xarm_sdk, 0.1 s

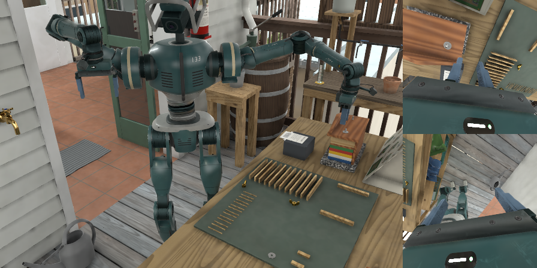R 351 -300 444, 0 0 -100, 0 -100 0, 110. L 284 656 251, 0 0 -100, 81 -59 0, 34. Base. Camera 1578 -10 920, -88 5 -47, 7 100 -3
right.set_servo_cartesian([350.6, -299.7, 444.2, -180.0, 0.0, 0.0])
right.set_gripper_position(850)
left.set_servo_cartesian([284.1, 655.8, 251.3, 179.9, 0.2, 54.0])
left.set_gripper_position(262)
base.move(0.0, 0.0, 0.0)

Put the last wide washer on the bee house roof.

left.set_servo_cartesian([284.0, 655.9, 251.3, 179.8, 0.1, 54.0])
base.move(2.1, 1.0, -1.3)
